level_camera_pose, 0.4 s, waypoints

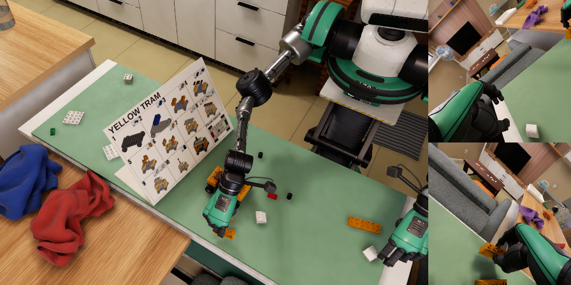R 29 943 431, -1 100 0, -46 0 -89, 1, tips 15 36 124, 18 61 125, 6 45 63, -10 42 57, -22 41 51. L 440 854 337, -1 100 0, 59 0 81, 39, tips 15 -20 125, 24 -74 126, 6 -74 126, -10 -40 66, -21 -39 59. Base. Camera 1017, 0 78 62, 100 0 0
R507736358499600500454500411001t500500500i500500500m500500500r500500500l500500500 L610714334499600500559500581039t500500500i500500500m500500500r500500500l500500500 B500500500

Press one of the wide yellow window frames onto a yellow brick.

R509734358499600500456500410000t504520492i501479492m500499500l500500499 L610713334499600500559500581039t500499499m500500499
